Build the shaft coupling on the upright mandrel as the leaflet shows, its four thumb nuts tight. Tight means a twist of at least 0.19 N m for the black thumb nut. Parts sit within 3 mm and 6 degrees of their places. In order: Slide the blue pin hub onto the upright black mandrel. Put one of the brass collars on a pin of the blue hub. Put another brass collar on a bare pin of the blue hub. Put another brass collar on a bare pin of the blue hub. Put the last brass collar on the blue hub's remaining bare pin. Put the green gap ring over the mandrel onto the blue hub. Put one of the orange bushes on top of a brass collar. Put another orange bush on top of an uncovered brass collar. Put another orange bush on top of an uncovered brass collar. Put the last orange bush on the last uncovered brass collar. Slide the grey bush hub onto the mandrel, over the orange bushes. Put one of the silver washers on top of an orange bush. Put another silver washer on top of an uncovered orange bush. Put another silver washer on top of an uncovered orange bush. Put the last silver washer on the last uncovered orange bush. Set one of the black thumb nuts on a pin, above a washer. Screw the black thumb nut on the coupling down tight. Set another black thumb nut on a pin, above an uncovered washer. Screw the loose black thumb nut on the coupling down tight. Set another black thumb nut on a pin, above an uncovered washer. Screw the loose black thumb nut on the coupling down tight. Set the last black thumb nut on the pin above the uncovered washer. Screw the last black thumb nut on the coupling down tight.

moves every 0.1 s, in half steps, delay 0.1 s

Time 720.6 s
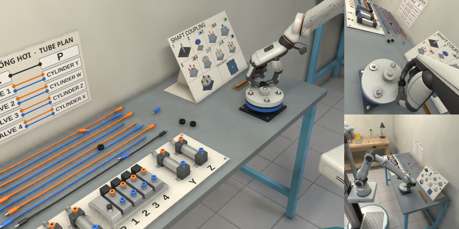C534 R589699591500600500400500508009t522544655i528585656m509563599r486559588l469559579e653576515

Rt504500499i498501499
Rt502497499i499504499
Rt501496499i499505499
Rt497497500i503503500
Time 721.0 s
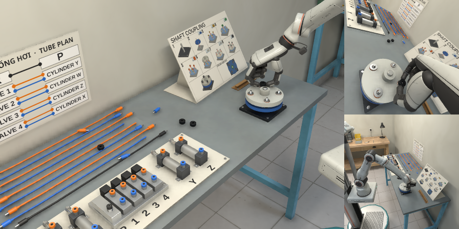C534 R590699591500600500400500508014t527541654i525589655m509563599r486559588l469559579e653576515

Rt490500500i509500500
Rt484504500i514496500
Rt485506500i513494500
Rt492507500i506493500
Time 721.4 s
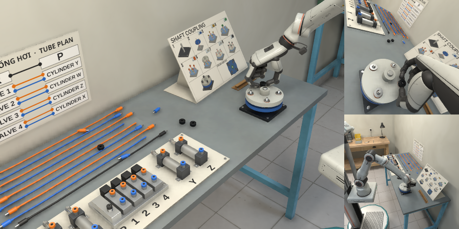C534 R589699591500600500400500508012t514542654i537588656m509563599r486559588l469559579e653576515

Rt500508499i499492499
Rt505509498i495491497
Rt507507499i495493498
Ri496495498
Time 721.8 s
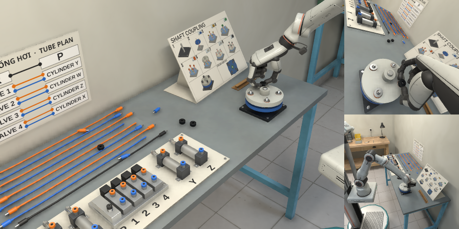C534 R590699591500600500400500508001t511549654i538580655m509563599r486559588l469559579e653576515

Rt507505499
Rt508504498i495496497
Rt510504497i494496497
Rt511504497i493496497
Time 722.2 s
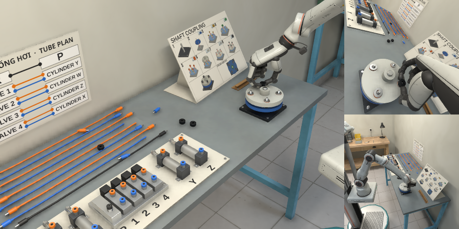C534 R590699592500600500400500508005t515546655i535582656m509563599r486559588l469559579e653576515

Rt511505497i494495497
Rt510506497i494495497
Rt508507497
Rt504500499i497501499
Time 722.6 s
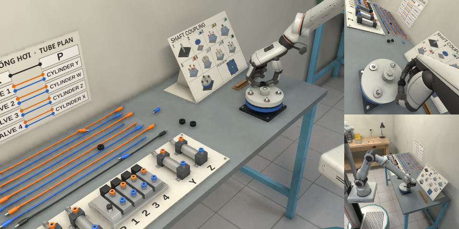C534 R589699592500600500400500508009t523544655i527585656m509563599r486559588l469559579e653576515

Rt503498500i499503500
Rt502496500i499505500
Rt499496500i501503500
Rt492498500i506501500
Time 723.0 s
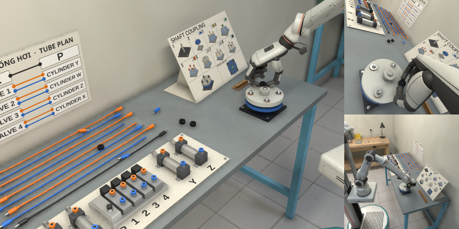C534 R590699591500600500400500508014t527541654i525589656m509563599r486559588l469559579e653576515

Rt486502500i512497500
Rt484506500i514494500
Rt490507499i510494499
Rt498508499i503493498
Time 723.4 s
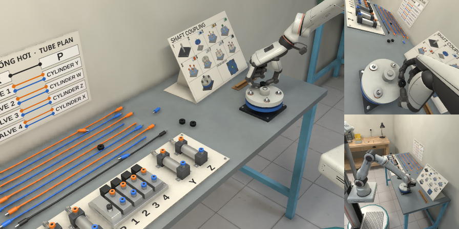C534 R589699591500600500400500508010t511543654i539585656m509563599r486559588l469559579e653576515

Rt504509499i497492498
Rt506509498i494491497
Rt506506499i495494498
Rt507505498
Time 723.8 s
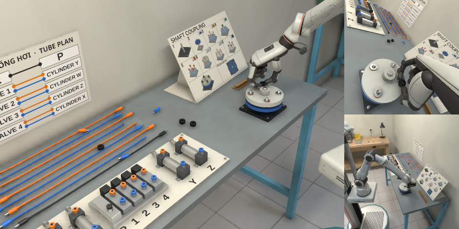C534 R590699591500600500400500508001t511549654i539580655m509563599r486559588l469559579e653576515

Rt508505498i495496497
Rt509505497i494496497
Rt510505497i493496497
Rt510505497i493496497
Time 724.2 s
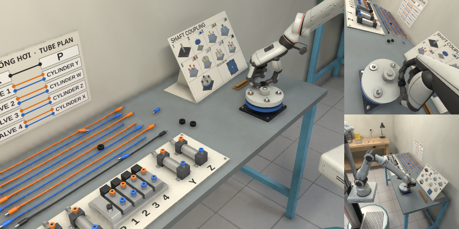C534 R590699591500600500400500508006t515546655i534582656m509563599r486559588l469559579e653576515

Rt510506497i494495497
Rt509507497i496494497
Rt507508497
Rt503499500i498501500
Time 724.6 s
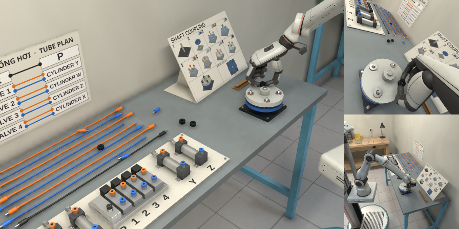C534 R589699592500600500400500508009t525544655i526585656m509563599r486559588l469559579e653576515

Rt502496500i499505500
Rt501496499
Rt496497499i504503499
Rt488501500i510499500
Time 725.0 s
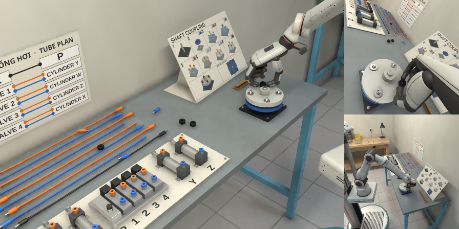C534 R590699591500600500400500508015t526540654i525589656m509563599r486559588l469559579e653576515

Rt484505500i514496500
Rt486506500i512494500
Rt494507499i505493499
Rt502508499i499492498
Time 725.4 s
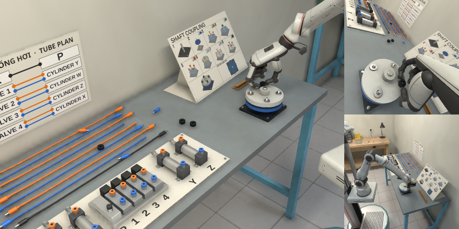C534 R589699591500600500400500508007t509545654i541584656m509563599r486559588l469559579e653576515

Rt506509498i495491497
Rt507507499i495493498
Rt507506499
R501500498t507505498i495496497
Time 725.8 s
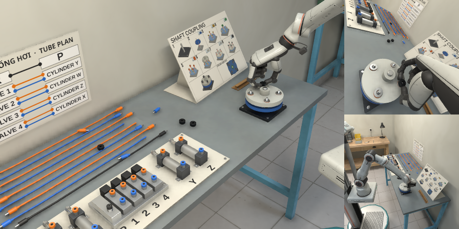C534 R590699591500600500400500508002t511548654i538580656m509563599r486559588l469559579e653576515

Rt508504498i494496497
Rt510504498i494496497
Rt511505497i494496497
Rt511506497i494495497
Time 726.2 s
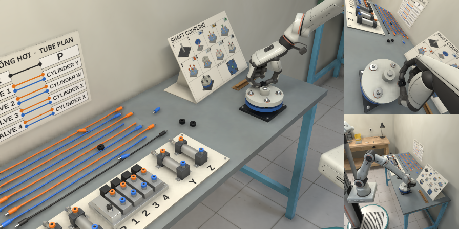C534 R589699591500600500400500508006t516545655i533583656m509563599r486559588l469559579e653576515

Rt510507497i494494497
Rt508507497
Rt504500500i497501500
Rt503497500i499503500
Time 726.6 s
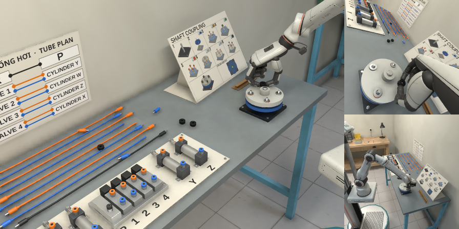C534 R589699592500600500400500508010t525543655i525585656m509563599r486559588l469559579e653576515

Rt502496500i500505500
Rt498497499i502503499
Rt491499499i508501499
Rt485503500i513497500
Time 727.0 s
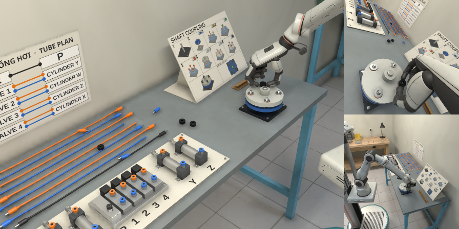C534 R589700591500600500400500508015t523540654i528589656m509563599r486559588l469559579e653576515

Rt485506500i514494500
Rt491507500i508494500
Rt499508499i501493499
Rt504509499i495492498
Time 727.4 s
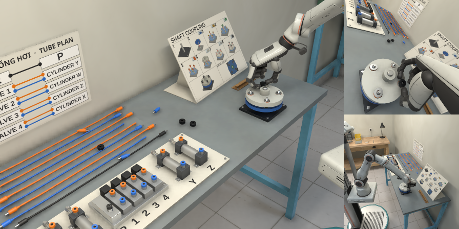C534 R589699591500600500400500508005t509547654i541582655m509563599r486559588l469559579e653576515

Rt506509498i494491497
Rt507506499i496494498
Rt507505498i496495497
Rt508504498i495496497
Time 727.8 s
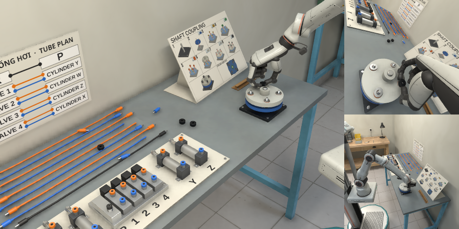C534 R590699592500600500400500508002t512548655i538580656m509563599r486559588l469559579e653576515

Rt509504497i494496497
Rt510504497i493496497
Rt511505497i493496497
Rt511506497i494495497
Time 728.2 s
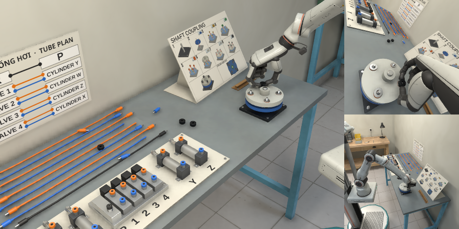C534 R589699591500600500400500508007t517545655i532583656m509563599r486559588l469559579e653576515

Rt509508497i496494497
Rt507508497
Rt503499500i499502500
Rt502496500i499505500
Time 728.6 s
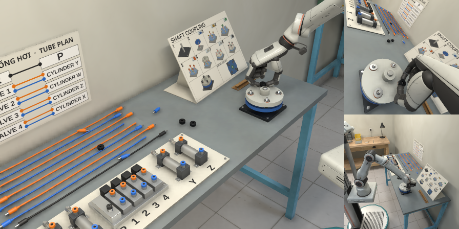C534 R589699591500600500400500508009t526543655i525585656m509563599r486559588l469559579e653576515

Rt500496500i500505500
Rt494498499i505502499
Rt487501500i511498500
Rt484505500i515495500
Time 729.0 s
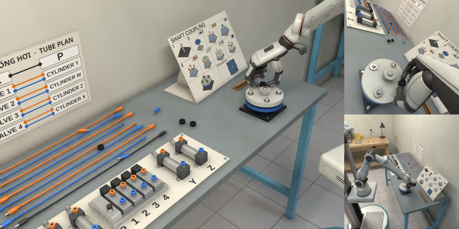C534 R589700591500600500400500508015t521540654i531589656m509563599r486559588l469559579e653576515

Rt488507500i511494500
Rt496507499i504493499
Rt502509499i497492498
Rt506509498i495491497
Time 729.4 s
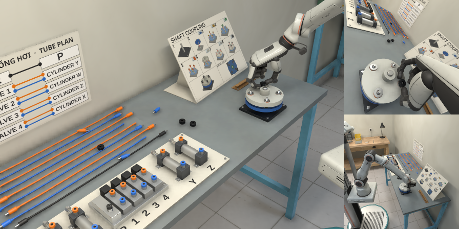C534 R589699591500600500400500508004t510547654i541582655m509563599r486559588l469559579e653576515

Rt506507499i495494498
Rt507505498
Rt508505498i495496498
Rt509504497i495496497
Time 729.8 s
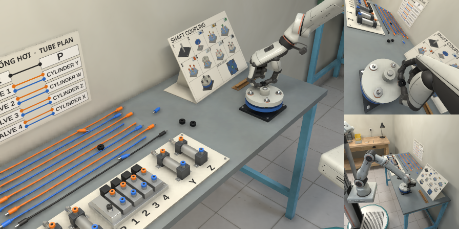C534 R590699591500600500400500508003t513547655i537581656m509563599r486559588l469559579e653576515

Rt509505497i493496497
Rt510505497i494496497
Rt510506497i494495497
Rt509507497i495495497
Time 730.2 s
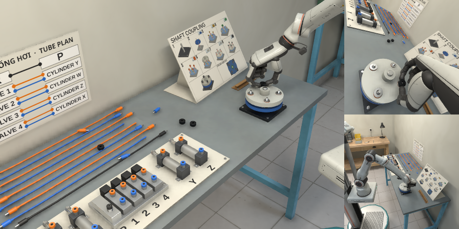C534 R589699592500600500400500508008t519544655i531584656m509563599r486559588l469559579e653576515

Rt508507497
Rt504500500i497501500
Rt503497500i499504500
Rt502496500i500505500
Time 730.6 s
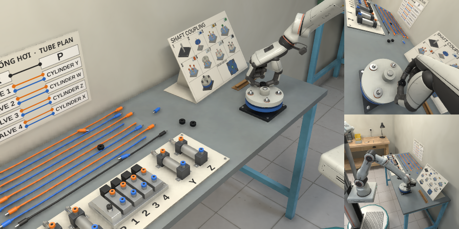C534 R589699591500600500400500508011t525542655i525586656m509563599r486559588l469559579e653576515

Rt497497499i503503499
Rt490500499i509500499
Rt485504500i513496500
Rt487506500i513494500
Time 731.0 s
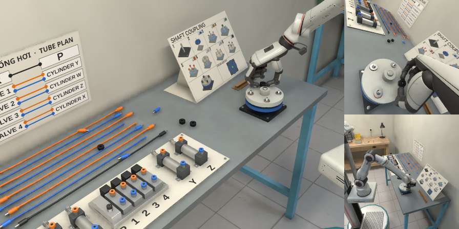C534 R589700591500600500400500508013t516541654i534588656m509563599r486559588l469559579e653576515

Rt493507500i506494500
Rt501508499i500493499
Rt505509499i495491498
Rt507507499i495493498
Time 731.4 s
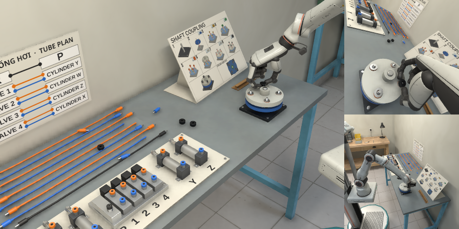C534 R590699591500600500400500508003t510548654i540581655m509563599r486559588l469559579e653576515

hold
hold
Rt506505498
Ri496495497
Rt507505498
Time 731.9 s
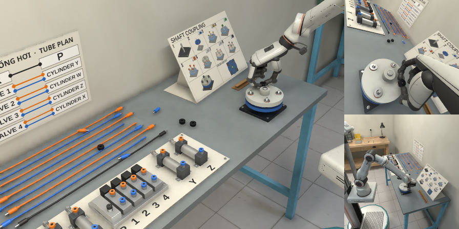C534 R590699591500600500400500508002t512548655i538580656m509563599r486559588l469559579e653576515

hold
Ri496495497
Rt507505498
Rt502499499i499501499
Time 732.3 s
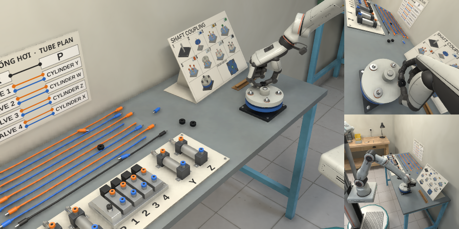C534 R589699591500600500400500508003t513547655i536581656m509563599r486559588l469559579e653576515

Rt501497499i501503499
Rt500496499i503505499
Rt499497500i503503500
Rt497500500i503501500
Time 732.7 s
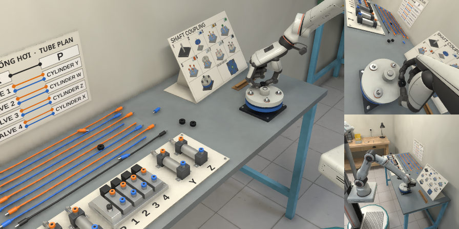C534 R589700591500600500400500508010t513543654i537586655m509563599r486559588l469559579e653576515

Rt496502500i504498500
Rt496503500
Rt498503500i502497500
Rt501505499i498495499
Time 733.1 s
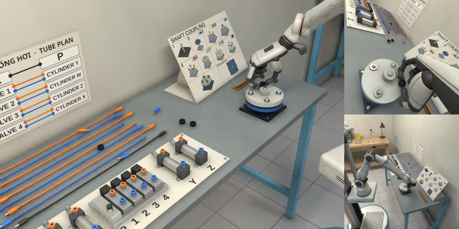C534 R589699591500600500400500508007t509545654i541584655m509563599r486559588l469559579e653576515

Rt505508498i496492498
Rt506509498i494492498
Rt507506499i496494498
hold
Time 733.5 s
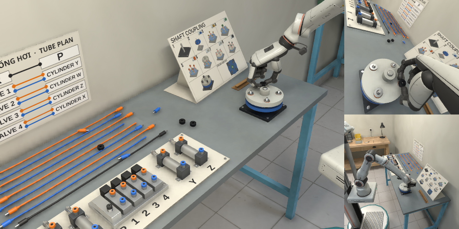C534 R590699591500600500400500508002t511548654i538580655m509563599r486559588l469559579e653576515

hold
Ri497495497
hold
Rt506506498i496495497
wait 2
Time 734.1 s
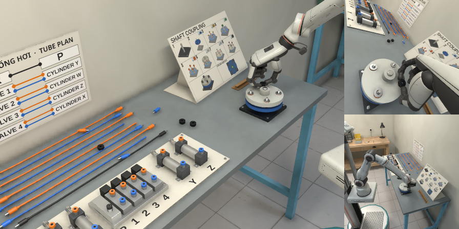C534 R589699591500600500400500508003t512548655i537581656m509563599r486559588l469559579e653576515

Ri497495497
Rt504505498i498496498
Rt501501499i501500499
Rt498497500i503503500
Rt499496500i502504500
Rt503495500i498505500
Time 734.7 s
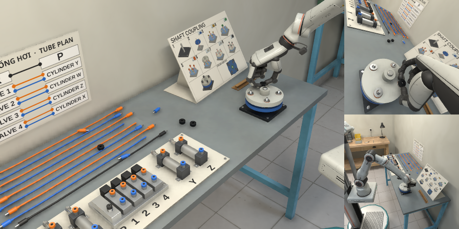C534 R590699591500600500400500508004t511547654i538582656m509563599r486559588l469559579e653576515

Rt509494500i493506500
Rt512495500i489505500
Rt499500500i501500500
Rt500501500i499501500m500500502r500500501
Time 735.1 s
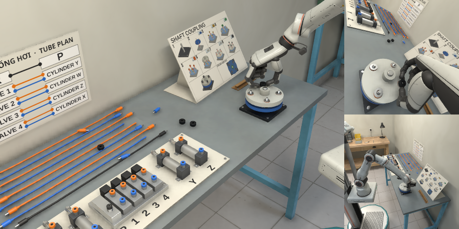C534 R589700591500600500400500508015t521540654i530590656m509563599r486559588l469559579e653576515

Rt504501500i495503501m500499506r499500503l500499502
Rm500499506l501497505
Rt505506500i494497500r500498505l501497505
Ri499490500
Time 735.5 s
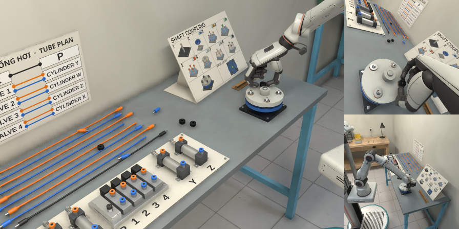C534 R589699591500600500400500508015t523541655i526592657m509562605r486559591l470556583e653576515

Rt501502500i500495500
Rt500499500i500495500
Rt501502499i500499499
Rt500505498i500497498m500500496r500501497l500501497
Rt501507497i501495497m500499495r500500496l501500496
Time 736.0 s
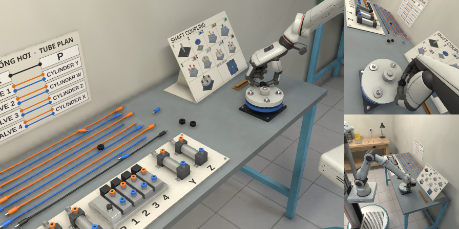C534 R589699591500600500400500508010t524543655i525586657m509562605r486557593l470555584e653576515

Rr500500496l501501496
Rt501507498i501494498m500500495r500500496l501501496
Rm500500495r500500496l501501496
Rr500500496
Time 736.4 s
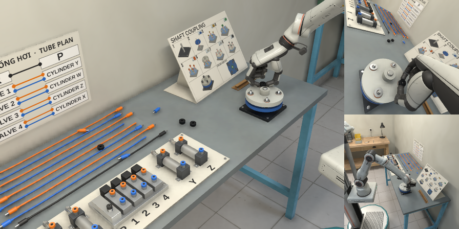C534 R590700591500600500400500508008t524544654i525585656m509561599r486557588l470557579e653576515

Rm500500496r499501496l500501497
Rm500500496r499501496l500501497
Rt501505498i501496498m500500502r500500502l500500502
Rt500497500i500503500m500500505r501499505l501499504
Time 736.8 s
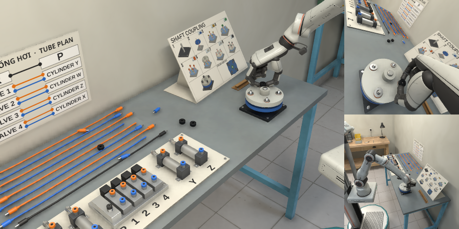C534 R590699591500600500400500508008t524544655i525585657m509561594r486557584l470558576e653576515

Rt499495500i501505500m500500507r500499506l501499505
Rt495496500i505504500m500500505r500499505l501499504
Rt490500500i510500500m500500504
Rt486505500i513495500m500500503r500500503l501500502
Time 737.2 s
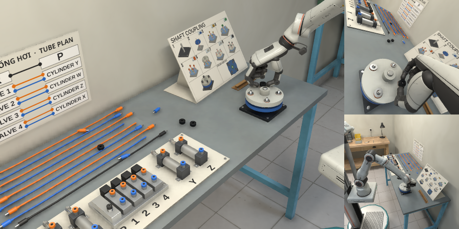C534 R589699591500600500400500508015t521540655i529590657m509561601r486556591l470556581e653576515

Rt488506500i511494500m500501503r500500502l500500502
Rt494507499i504493499r500500502
Rt502508499i498492498m500500502r500500502l500500502
Rt506510498i495491497
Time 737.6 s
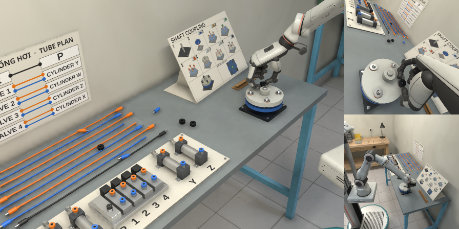C534 R589699591500600500400500508004t508547654i540583656m509562604r487556593l470556583e653576515

Rt507507499i495493498m500500501
Rt507505499i496495498r500500501
Ri495496498m500501501
Rt508504498i495496497l501500501
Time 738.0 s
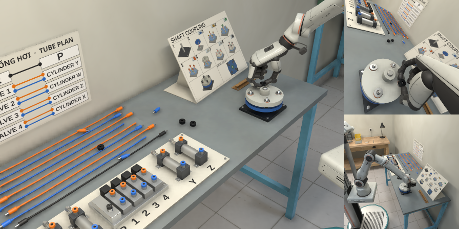C534 R590699591500600500400500508001t511549655i538581657m509562605r487556595l470556585e653576515

Rt509504497i494496497
Rt511504497i494496497
Rt511505497i494496497m500500501r500500501
Rt511506497i495495497
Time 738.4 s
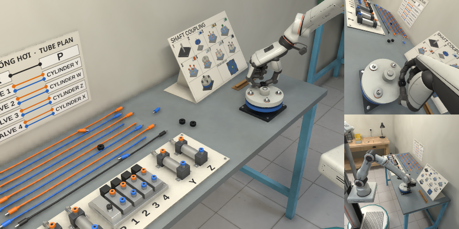C534 R589699591500600500400500508006t516545655i531583657m509562606r487556595l471556585e653576515

Ri496495497
Rt505507497
Rt503503498i499498498
R503498499t503497500i500503500
